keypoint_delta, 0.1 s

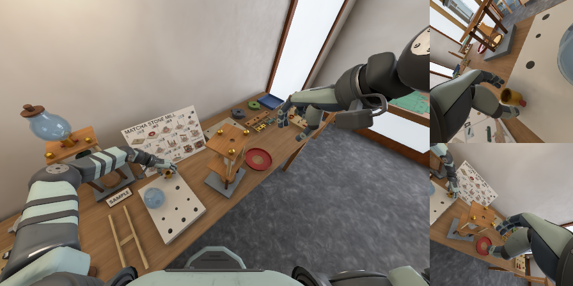R 169 218 231, 0 100 1, -40 -1 92, 34, tips 13 16 104, 20 63 105, 5 63 105, -8 34 55. L -259 702 397, 0 100 0, -96 0 -26, 59, tips 13 -5 105, 20 -76 106, 5 -76 105, -9 -34 55. Base. Head 0 49. Camera 779, 0 75 66, 100 0 0

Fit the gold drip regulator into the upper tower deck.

R500500500498500504502500495t500500500i500500500m500500500r500500499 L500507500504500502495500499t500498500i500502500m500504500r500500500 B500500500
